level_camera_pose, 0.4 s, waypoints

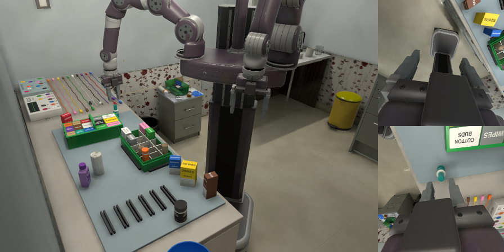R -374 589 1285, 0 100 0, -83 0 -56, 36. L 208 419 825, 0 100 0, -96 0 28, 94. Base. Camera 718, 1 50 86, 100 -2 0
R406647571500600500417500444036 L552605456500600500404500528094 B500500500

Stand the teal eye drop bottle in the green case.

R406660571500600500417500445026
